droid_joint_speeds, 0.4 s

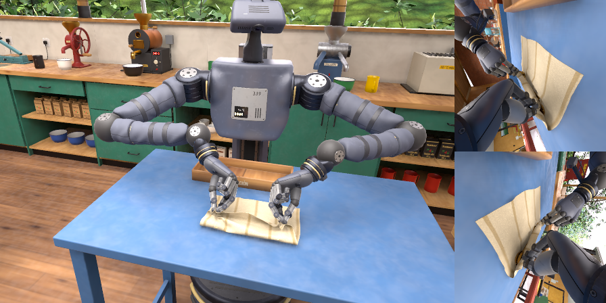R joints 67 43 -82 129 29 -57 -12, 497 -43 43, 76 -9 -64, 3 99 -10, 0, tips 14 39 125, 24 48 125, 7 50 126, -10 43 56, -22 42 51. L joints 58 61 -70 124 62 -35 -54, 512 128 40, 76 -9 -64, 18 98 7, 0, tips 15 -41 125, 24 -50 125, 6 -46 124, -10 -43 56, -22 -41 51. Torso joints 634. Base. Camera 1195 75 533, -90 -12 -42, -15 99 2

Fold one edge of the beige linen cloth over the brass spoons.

[-0.01, 0.06, 0.01, 0.12, -0.01, -0.05, 0.03, 0.64, -0.004, -0.089, 0.011, 0.008, 0.074, 0.008, 0.001, 0.075, 0.007, 0.001, -0.007, 0.019, 0.001, -0.007, 0.018, -0.01, 0.11, 0.01, 0.09, 0.05, 0.02, -0.02, 0.64, -0.003, 0.091, 0.013, 0.006, -0.078, 0.010, 0.002, -0.075, 0.011, 0.001, 0.007, 0.021, 0.000, 0.005, 0.015, 0.000, 0.000, 0.000, 0.000]
